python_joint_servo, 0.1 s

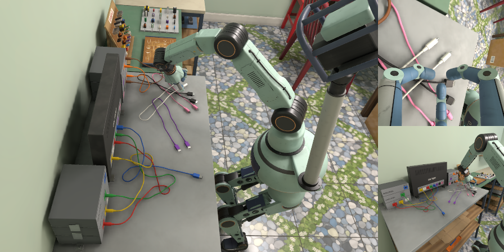R joints 28 34 87 151 -62 3, 374 -356 45, -38 -37 -84, -91 31 28, 22, tips 0 -20 133, 16 9 133, -16 10 132. Torso joints 171. Base. Camera 481 931 1123, -9 -68 -73, -100 4 9
arm.servo_j([0.490, 0.601, 1.527, 2.632, -1.086, 0.059])
arm.gripper.move(0.022)
arm.move_thumb(0.000, -0.020, 0.133)
arm.move_index(0.016, 0.009, 0.133)
arm.move_middle(-0.016, 0.010, 0.132)
torso.move(0.171)
base.move(0.000, 0.000, 0.000)

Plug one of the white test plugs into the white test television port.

arm.servo_j([0.515, 0.610, 1.560, 2.603, -1.023, 0.035])
arm.gripper.move(0.023)
arm.move_thumb(0.000, -0.019, 0.133)
arm.move_middle(-0.016, 0.010, 0.133)
